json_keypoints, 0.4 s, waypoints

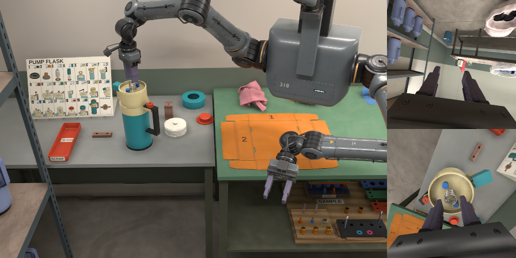R 230 -681 1078, 0 0 -100, -48 -87 0, 38. L 537 19 924, 92 0 -39, 0 100 0, 49. Base. Camera 1533 194 1876, -75 -34 -57, -40 92 -3
{"right": {"points": [229.6, -680.9, 1198.1, 243.8, -655.7, 1078.1, 215.9, -706.1, 1078.1]}, "left": {"points": [426.6, 19.6, 971.0, 537.1, 54.0, 924.0, 537.0, -15.3, 924.2]}, "base": [0.0, 0.0, 0.000]}

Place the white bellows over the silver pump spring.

{"right": {"points": [229.1, -680.8, 1196.8, 243.2, -655.1, 1077.0, 216.0, -705.8, 1076.7]}, "left": {"points": [426.4, 19.9, 971.1, 536.9, 54.3, 924.2, 536.8, -15.0, 924.3]}, "base": [9.4, 44.8, -0.133]}
